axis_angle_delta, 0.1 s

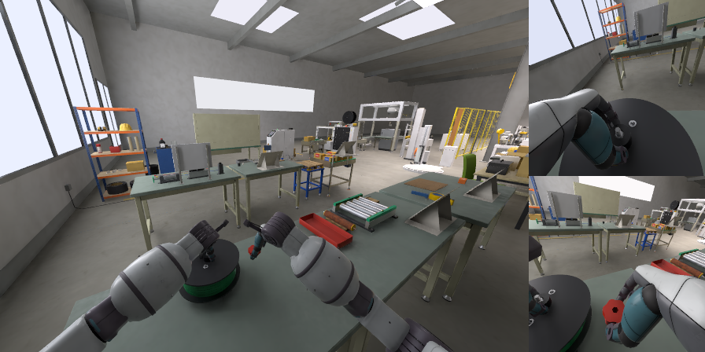R 718 -225 218, 23 34 -91, 82 -57 -1, 28, tips 22 24 153, 22 90 154, 9 56 78. L 835 -28 156, 19 -24 -95, -81 -59 -1, 40, tips 22 -26 153, 29 -90 155, 6 -84 153. Base. Camera 135 -34 739, 89 -35 -30, -36 -93 0

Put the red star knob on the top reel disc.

right position: 0.0 0.0 0.0; gripper: 1.3; thumb: 0.2 2.7 -0.6; index: 0.4 -2.7 -0.7; middle: 0.0 0.0 0.0
left position: 0.0 0.0 -0.2; rotation: 0.00 -0.06 -1.00 0.5; gripper: 4.1; thumb: 0.0 0.0 -0.1; index: 0.0 -0.1 0.0; middle: 0.0 -0.1 0.0
base: 0.0 0.0 0.0
